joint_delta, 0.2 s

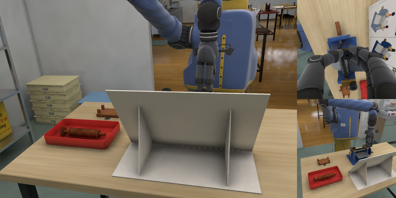R joints 123 9 -104 91 -80 32 172, 736 111 170, 1 1 -100, 100 -2 1, 17, tips 0 -20 175, 15 15 177, -15 24 178. Torso joints 447. Camera 1589 311 492, -82 -43 -38, -44 89 -7

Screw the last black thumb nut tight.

R499503499501498500505503t500498500i500502500m500502500
